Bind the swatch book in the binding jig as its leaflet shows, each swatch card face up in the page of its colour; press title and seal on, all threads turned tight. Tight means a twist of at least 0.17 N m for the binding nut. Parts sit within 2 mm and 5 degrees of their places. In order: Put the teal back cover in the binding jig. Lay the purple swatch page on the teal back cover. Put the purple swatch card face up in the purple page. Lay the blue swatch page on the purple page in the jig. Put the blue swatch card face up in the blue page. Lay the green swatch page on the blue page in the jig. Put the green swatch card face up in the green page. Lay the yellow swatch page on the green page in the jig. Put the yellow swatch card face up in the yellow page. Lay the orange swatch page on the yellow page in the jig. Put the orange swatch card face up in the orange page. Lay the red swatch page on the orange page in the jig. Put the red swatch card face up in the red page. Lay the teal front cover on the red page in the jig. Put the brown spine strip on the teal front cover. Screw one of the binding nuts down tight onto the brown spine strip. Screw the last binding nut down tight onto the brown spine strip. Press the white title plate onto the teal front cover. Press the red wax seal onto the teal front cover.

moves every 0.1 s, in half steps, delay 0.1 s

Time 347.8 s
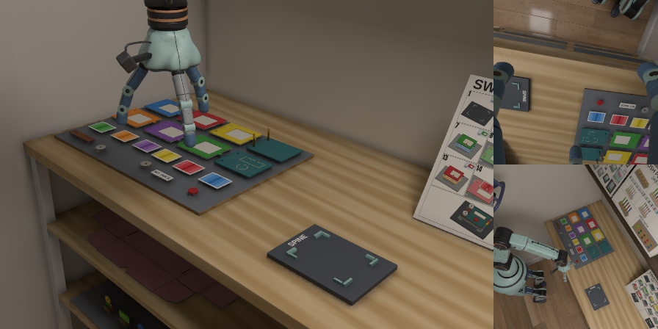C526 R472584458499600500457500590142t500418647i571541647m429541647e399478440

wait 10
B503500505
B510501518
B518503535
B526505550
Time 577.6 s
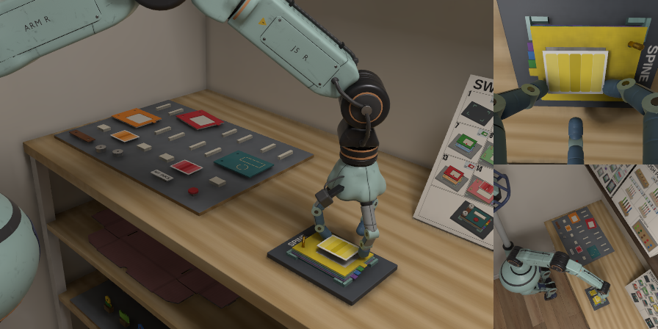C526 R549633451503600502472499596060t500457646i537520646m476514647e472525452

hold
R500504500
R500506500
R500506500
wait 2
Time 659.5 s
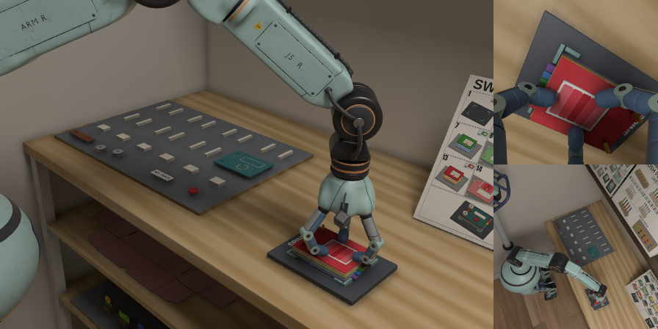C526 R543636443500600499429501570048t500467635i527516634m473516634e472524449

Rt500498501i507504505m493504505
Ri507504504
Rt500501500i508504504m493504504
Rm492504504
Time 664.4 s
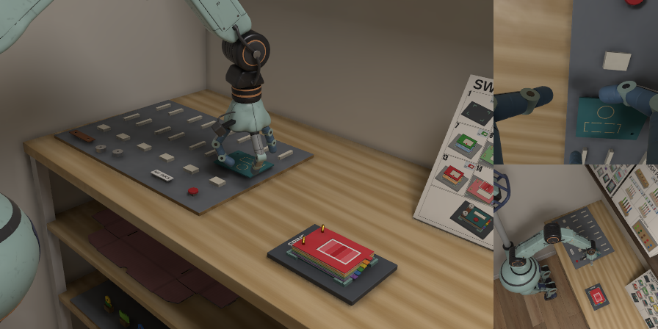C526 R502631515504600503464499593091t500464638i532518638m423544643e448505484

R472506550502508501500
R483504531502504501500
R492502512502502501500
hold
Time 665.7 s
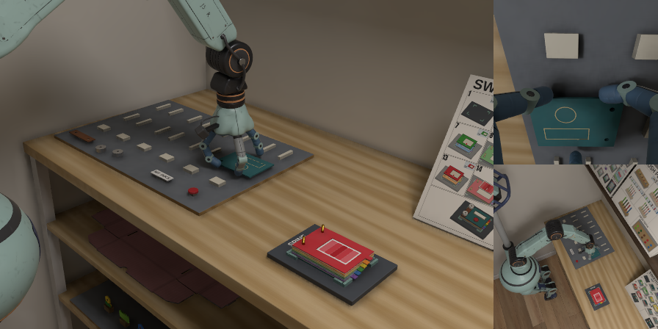C526 R496639527504600503469499595091t500464638i532518638m423544643e448510492

hold
hold
Rm506497504
Rm508496503
hold
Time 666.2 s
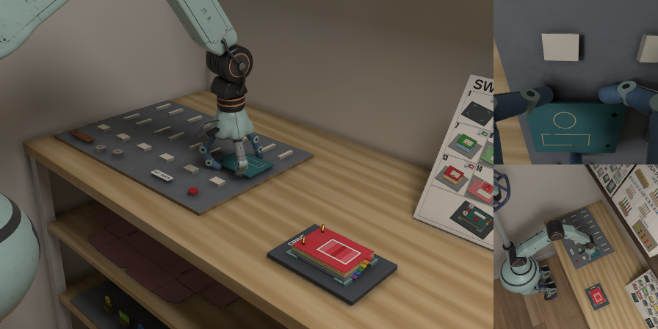C526 R496641527504600503468498595091t500464638i532518638m424544644e448511493

Rm503498501
Rm503498500
Rm504497501
hold
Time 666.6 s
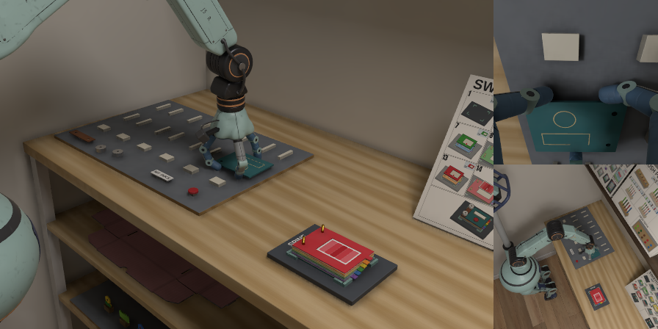C526 R496641527504600503468498595087t500464638i532518638m429541646e448511492

Rm506495501
Rm507495502
Rm509494503
Rm512493504
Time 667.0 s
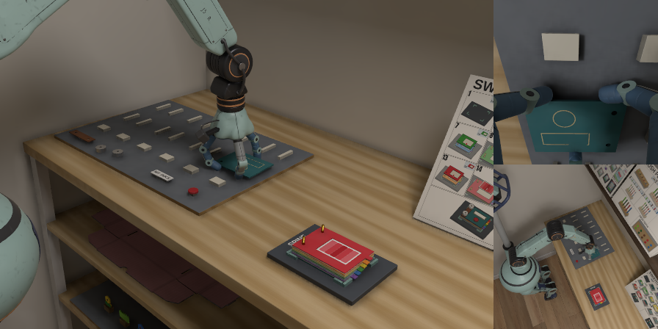C526 R496641527504600503468498595085t500464638i532517638m431539645e448511492

Rm514492504
Rm516491505
R499494498
R499488498
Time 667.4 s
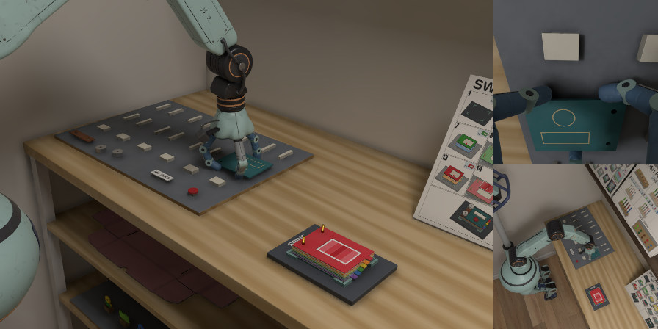C526 R496641527504600503468498595085t500463638i533517638m433539646e448511492

R500480500
R500476500m499499500
R500484500m499499499
hold
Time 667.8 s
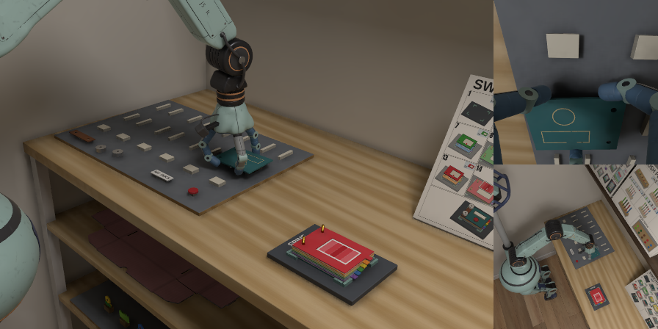C526 R496637526504600503468498595085t500462638i534516638m434539647e447508491

Rm502497500
Rm505496501
Rm508495502
hold
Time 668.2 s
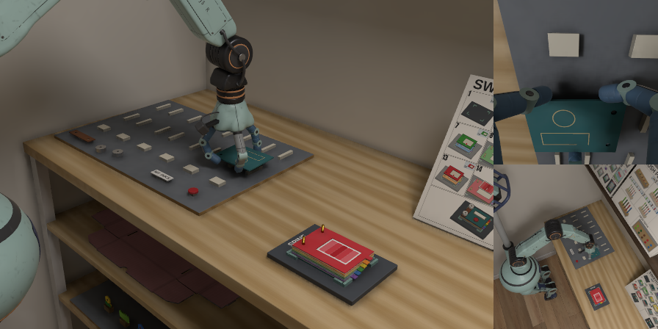C526 R496636526504600503468498595086t500463638i532517638m431539645e446508491

hold
R500496500m503499503
R500492500m505499504
R500488500m507498505
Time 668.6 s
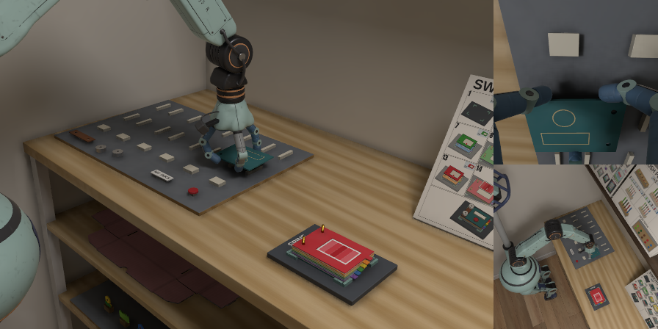C526 R496636526504600503468498595086t500463638i533517638m431539646e446508491

R502482499m510496505
R505468491m512494504
R511456476m506496502
R522462450499502502500
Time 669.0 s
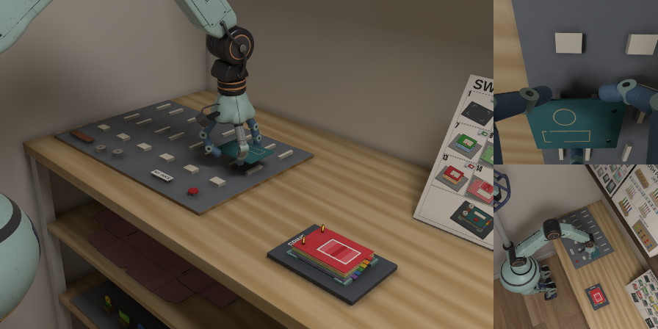C526 R496630525504600503468498595085t500463638i533517638m433540648e445505489

R533478424
R539492411
R540498407498502499500
R542500406
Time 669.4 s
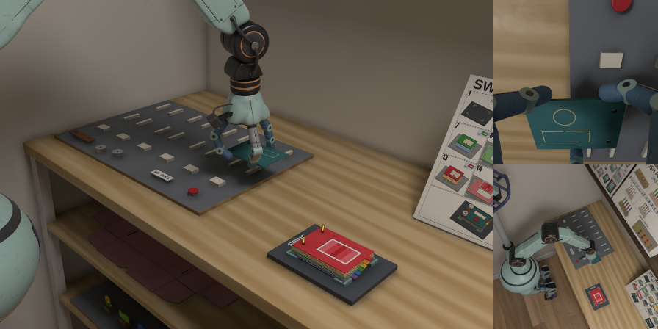C526 R504626508503600503469498595086t500463638i533517638m433540648e446501481

R542500406498502499500
R541500403498502501500
R540500405
R542500406498502499500
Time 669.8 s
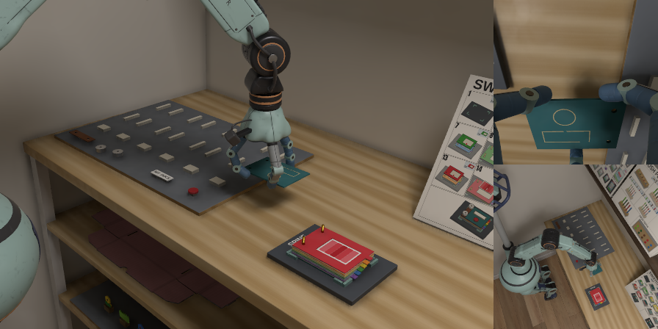C526 R513626488502600502471498596086t500463638i533517638m433540648e451502472

R542500406
R543500404498502499500
R541500403
R540500407498502499500
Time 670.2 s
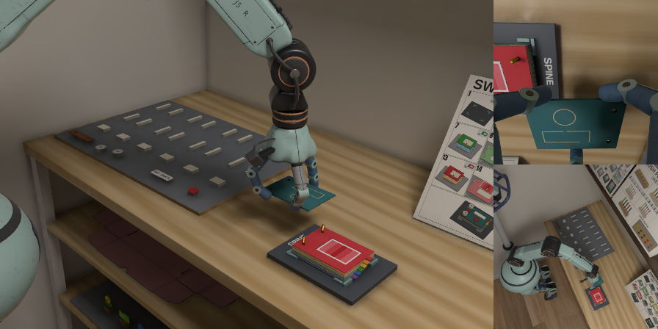C526 R523626467502600502472499596086t500463638i533517638m433540648e456504462

R539500409498502499500
R535500416498502499500
R532500428498502499500
R523500444
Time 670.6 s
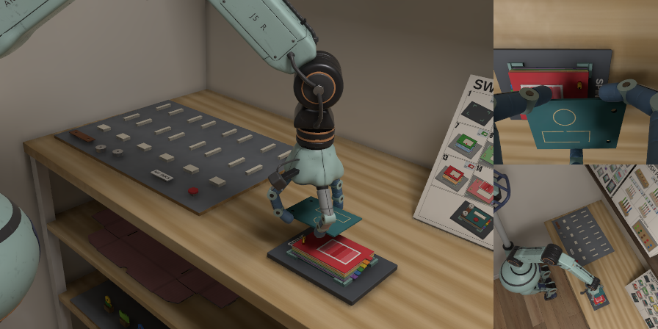C526 R531626448502600502473499596086t500463638i533517638m433540648e461508453

R519500462
R510500480
hold
hold
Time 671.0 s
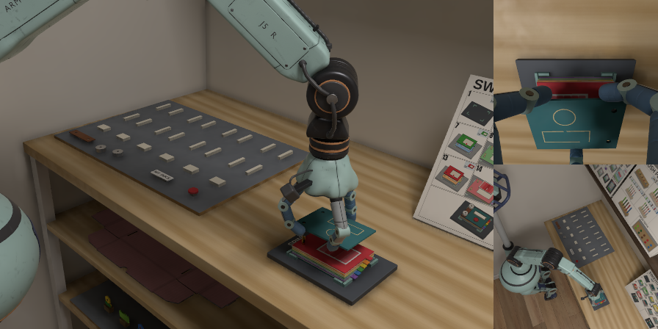C526 R534626441502600501474499596086t500463638i533517638m433540648e464511448

hold
hold
R500512500501502498500
R501524502503502497500
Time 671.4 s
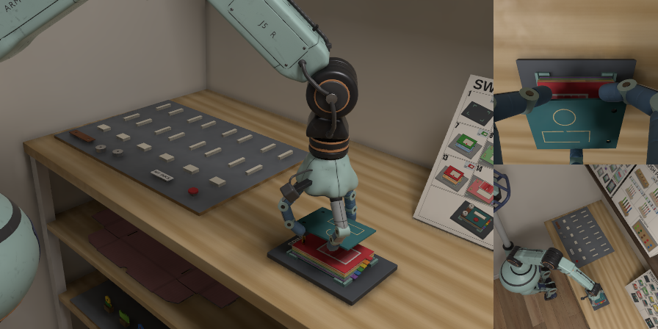C526 R534626441503600501474500596086t500463638i533517638m433540648e464511448

R501526502505502497500
R502522501505502497500
R500514500
R500504500501500498500
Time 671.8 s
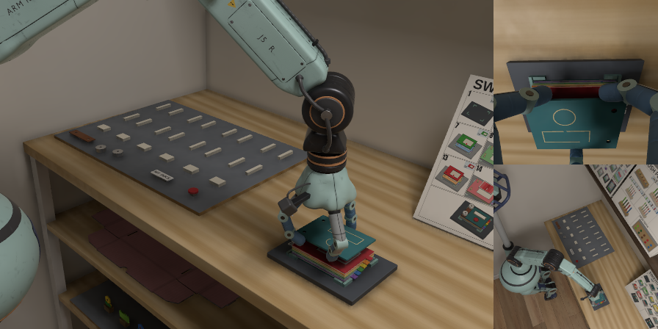C526 R535631441504600504475497597086t500463638i533517638m433540648e465513447

hold
hold
R500504500
R499508502
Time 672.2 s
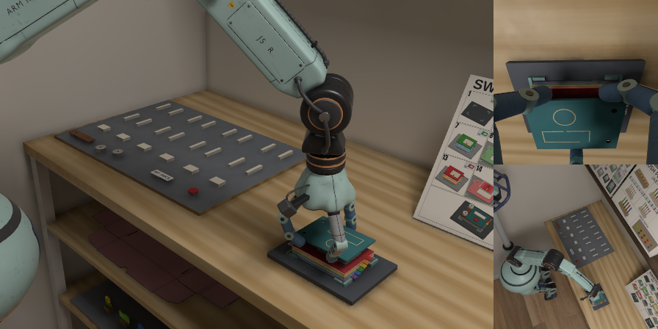C526 R535632441505600504475497597086t500463638i533517638m433540648e465513447

R499508502
R500508500
R500514500
R500518500
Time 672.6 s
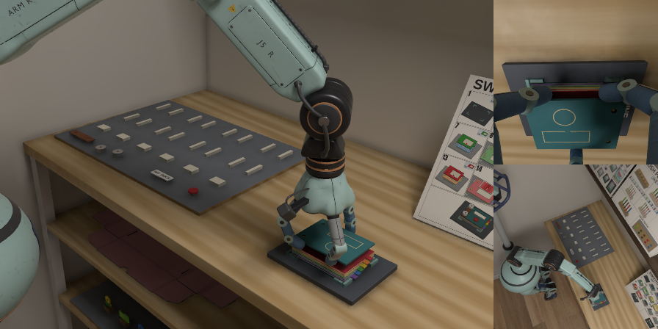C526 R535634441505600504475497597086t500463638i533517638m432540648e466514447

R501514498
R499506498
R499502498500502500500
hold
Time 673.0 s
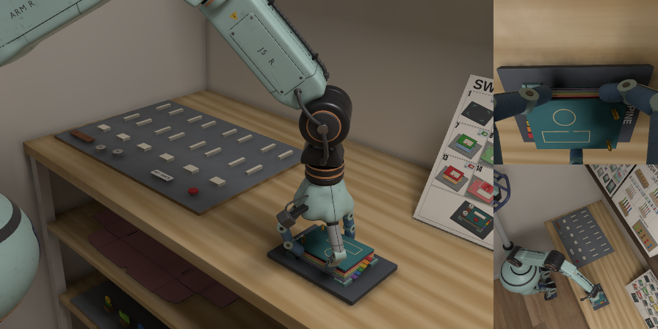C526 R534636441505600504475497597086t500463638i533517638m432540648e467516447

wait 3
Rm496502499
Rm490506496
Rm488507494
Rm490506495
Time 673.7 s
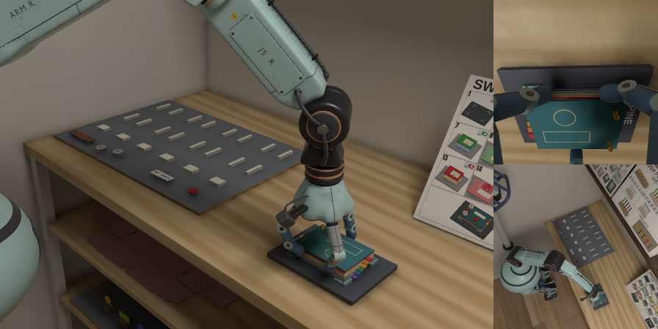C526 R534636441505600504476497597090t500464638i532517638m427543646e467516447

Rm499501499
Rm503498502
hold
Rm503498502
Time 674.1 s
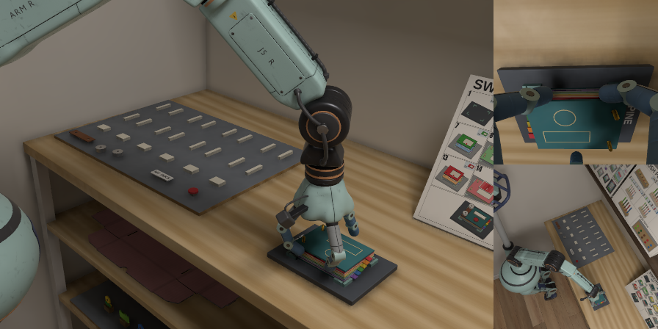C526 R534636441505600504476497597092t500464638i532517638m423546644e467516447

Rm502499501
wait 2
R498498499
R497494497
R497488497
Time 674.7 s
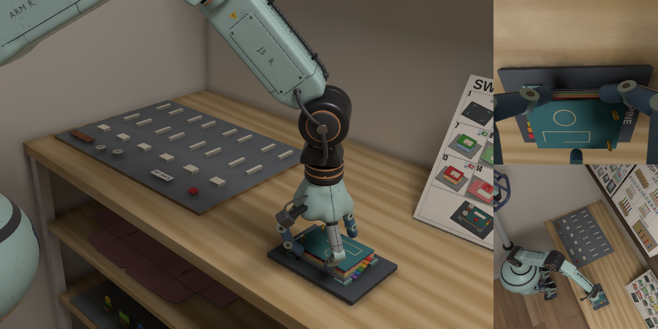C526 R534636441505600504476497597090t500464638i532518638m426544645e467515447

R498484499
R500484500m499500499
R500488500
R500492500
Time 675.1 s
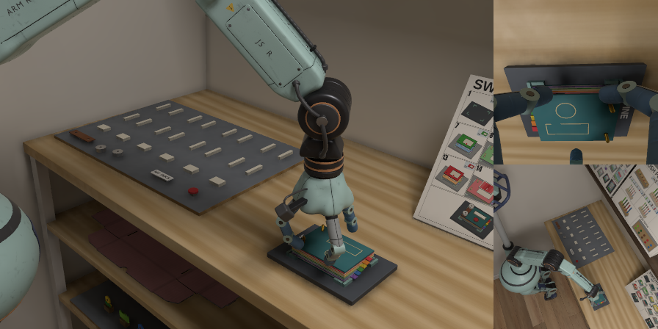C526 R534632440505600504476497597090t500464638i532518638m425544645e465513447

Rm499500499
hold
hold
R500490500m499500500
R500476500
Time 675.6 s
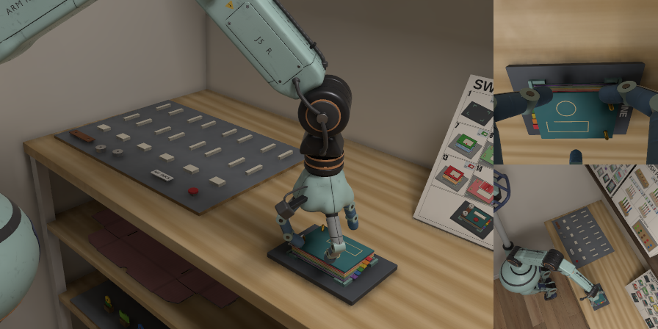C526 R534632440505600504476497597091t500464638i532518638m425544644e465513447

R500472500
R500474500
R500484500
hold
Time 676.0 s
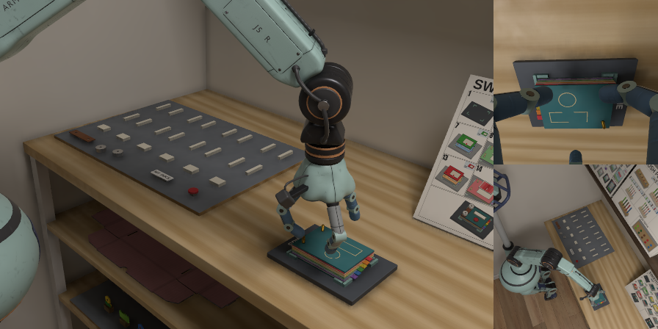C526 R534626440505600504476497597091t500464638i532518638m424544644e463510447

hold
R500500500
hold
Rt500494504i505503504m501500500
Rt500479510i517510509m503499501
Rt500463510i527516510m504498502
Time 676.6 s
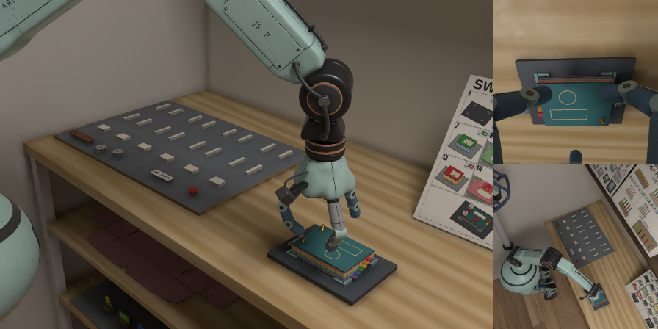C526 R534626440505600504476497597094t500461640i534519640m424544644e463509447

Rt500461505i533519505m504497502
Rt500476501
Rt500489498i514508498
Rt500495499
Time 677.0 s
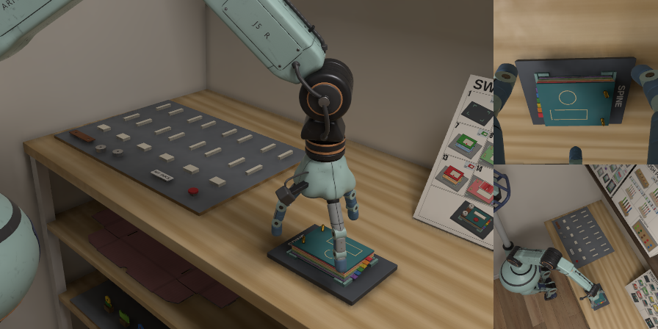C526 R534626440505600504476497597142t500421648i567539647m428541646e463509447

Rt500497499
R499500502t500505500i495497500m506497500
R488500513t500513500i489494500m511494500
R472500528m511494500
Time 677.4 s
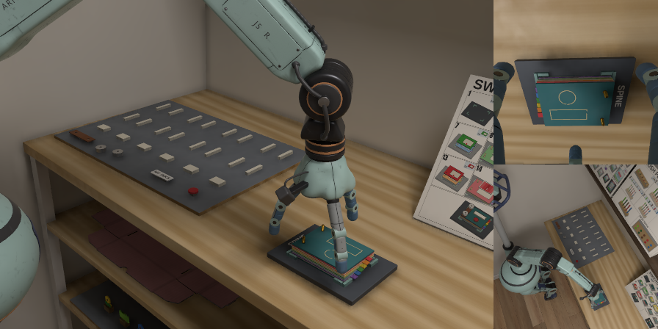C526 R534626441505600504476497597141t500421647i568539647m432539647e463509447

R457500542500498500500t500509499i491495500m510494500
R446498556t500506500i490495500m510494500
R434498569t500506500i490494500m510494500
R426500575499500502500t500506500i490494500m510494500
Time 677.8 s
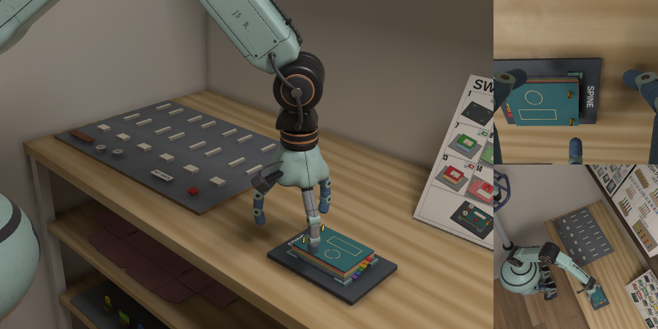C526 R523626451505600504475497597113t500433647i555532647m445532647e458504452

R423500579t500507500i490494500m510494500
R423500579499498502500t500507500i490494500m510494500
R423500577t500508500i490494500m510494500
R425500577t500509500i490494500m510494500
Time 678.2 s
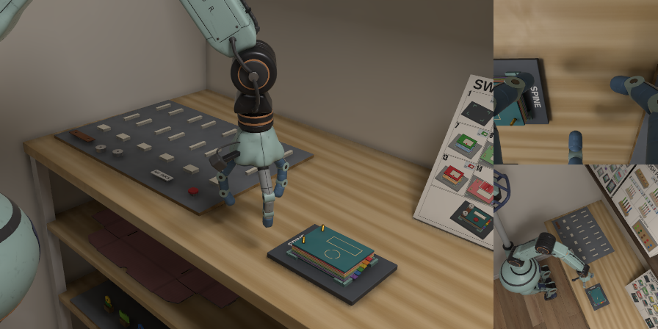C526 R506626468505600503475498597090t500442647i543525647m457525647e449496461

R425500577499500502500t500509500i490494500m511494500
R423500579499498504500t500509500i489494500m511494500
R423502579t500510500i491495500m509495500
R423502579t500512500i495497500m505497500
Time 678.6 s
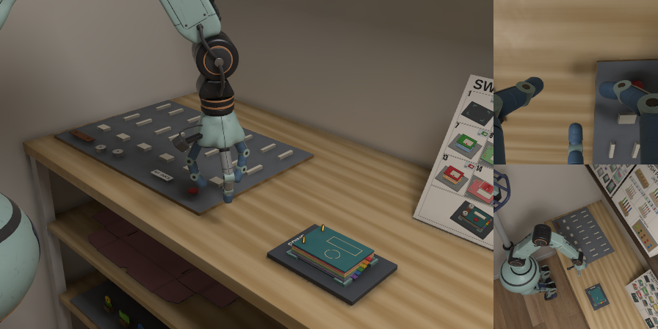C526 R489626485504600502474499596064t500452647i532518647m469518647e441491469

R423502577t500512500i497498500m503498500
R423504577t500506500
R423504579501498502500t500507498i489494497m511494497
R423504579t500505500i499500500m501500500
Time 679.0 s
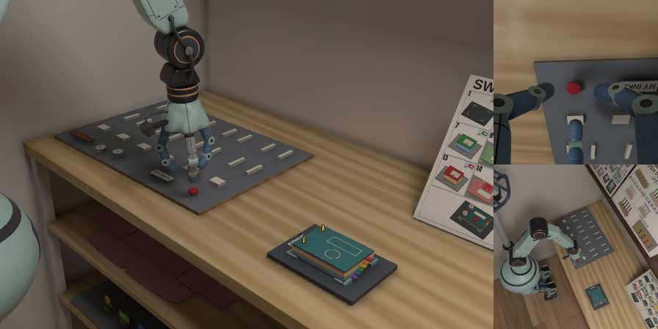C526 R471627501504600501474500596050t500464647i527516647m473515647e432489477

R423506579501500504500t500509498i491495497m509495497
R423506579t500502500i504502501m496503501
R423506579499498502500i504502501m496502501
R423506579t500498501
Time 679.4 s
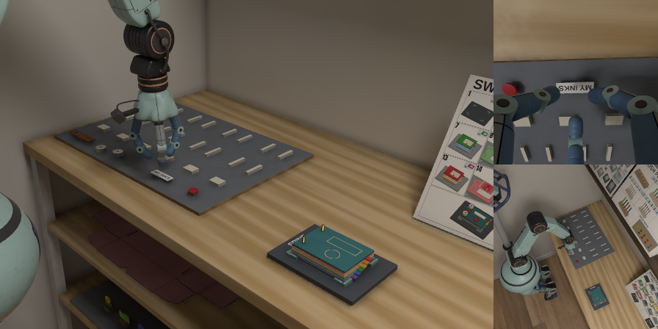C526 R454628518502600501473500596038t500471646i522513646m478513645e426489485

R423506579
R423506579501500504500
R423504579
R423506577501498502500
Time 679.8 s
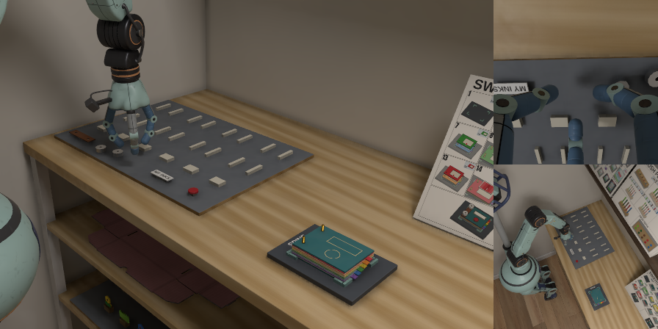C526 R437629535502600500472500596046t500469647i527515647m473515647e418491494

R425506577501498502500
R423506579
R423506577499498502500
R425506577
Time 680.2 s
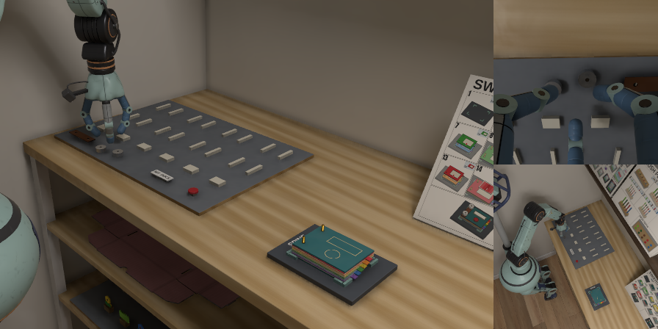C526 R420630552501600500472501596046t500469647i527515647m473515647e411495503

R431504570501500502500
R440504560501500502500
R452504547
R466504534
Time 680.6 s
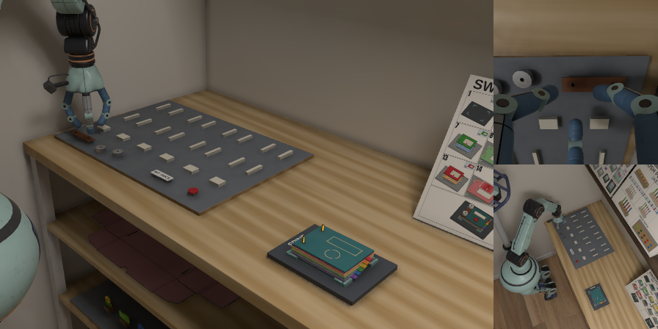C526 R405631566501600499471501596046t500469647i527515647m473515647e403500511

R483500518
R495500505
hold
hold
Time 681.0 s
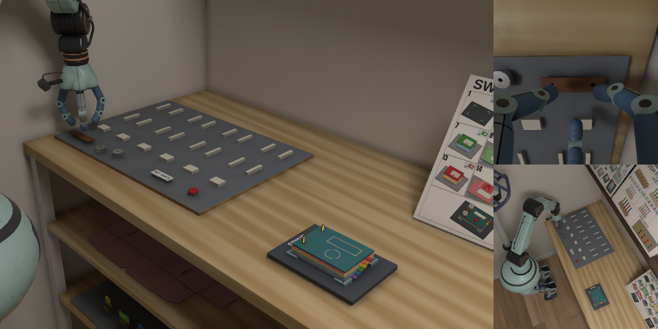C526 R402631570500600499471501596046t500469647i527515647m473515647e401502514

hold
R496506493499498502500
R492514485
R490524485
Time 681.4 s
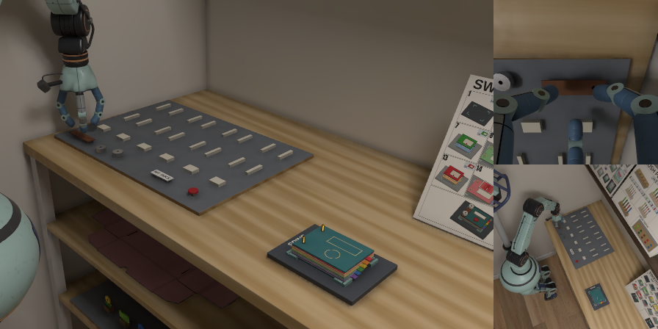C526 R401632568500600499470501595046t500469647i527515647m473515647e401502514

R489528487
R492526490
R497520495
R500514500
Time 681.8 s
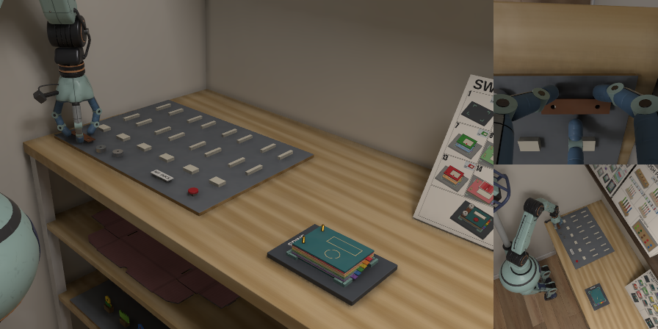C526 R399638566499600499470501595046t500469647i527515647m473515647e401504516

R500510500
hold
hold
Rt500512500i490494500m510495500
hold
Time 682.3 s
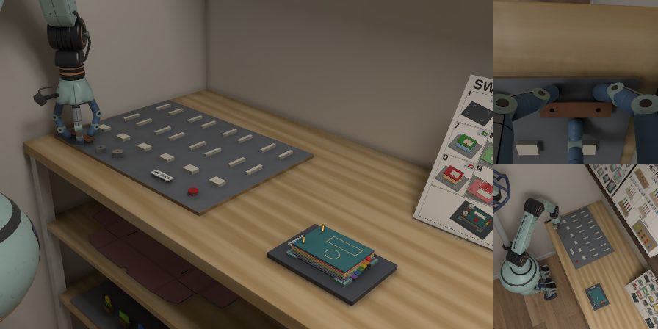C526 R399639566499600499470500595045t500469646i527515647m473515646e401505516

Ri490494500m510494500
Rt500502499i495498499m504498499
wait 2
Rt500501499i499501499
hold
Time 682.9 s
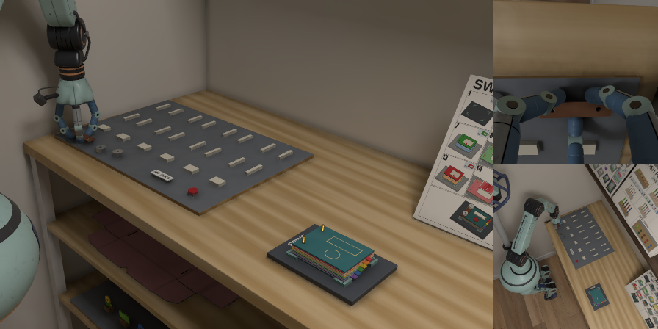C526 R399639566500600500470500595029t500478646i519510646m479512646e401505516

hold
hold
R500500500498500501500
R500492500
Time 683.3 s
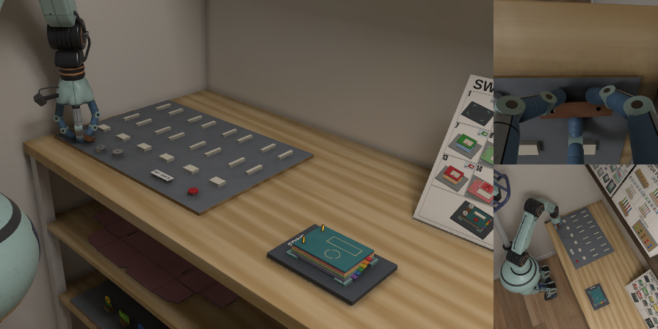C526 R400639566500600500470500595029t500478646i520510646m480512646e401505516

R500484500i498501500m503497499
R500478500
R500486500
R500496500
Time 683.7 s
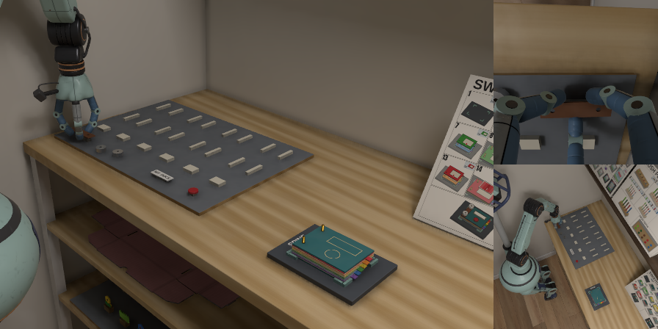C526 R399636566499600499470501595029t500478646i519511646m479512647e401503515

hold
hold
R500496500
R500492500
R500488500
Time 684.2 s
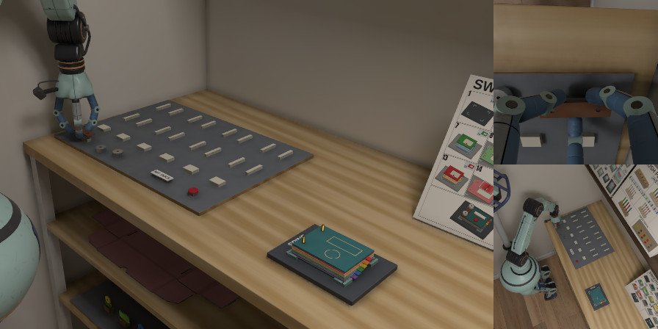C526 R400635566499600499470501595029t500478646i519511646m479511647e401503515

R502480499
R513466489
R527458476
R549470457500504500500
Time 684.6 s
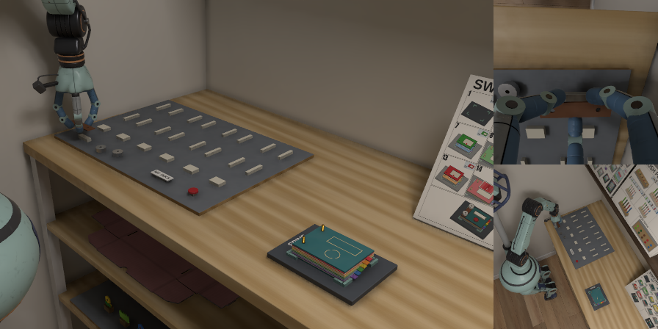C526 R401630565499600499470501595029t500478646i519511646m479511647e401499511

R568486440500510500500
R578496432500516500500
R581500431501520498500
R581502429499526498500
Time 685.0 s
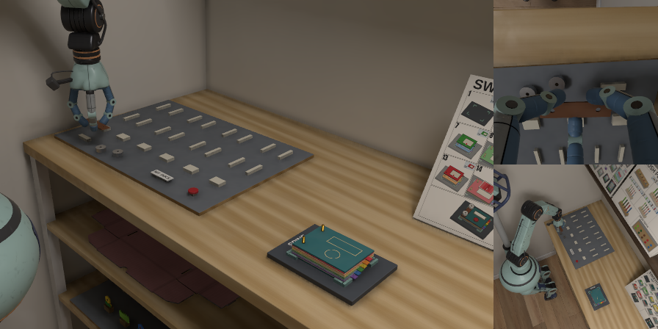C526 R414626553499600500477500597029t500478646i519511646m479511647e407493503

R582500427499530498500
R582500427501532498500
R581500429500534500500
R581500431498532499500
